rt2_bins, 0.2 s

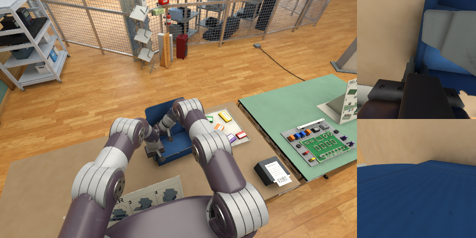R 553 -27 93, -2 62 -79, 29 -75 -60, 0. L 468 -30 38, 0 0 -100, 10 -99 0, 14. Base. Camera 14 -23 911, 61 -18 -77, -29 -96 0

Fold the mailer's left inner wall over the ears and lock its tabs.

0 128 128 126 128 128 128 255 128 128 128 128 128 128 221 128 128 128
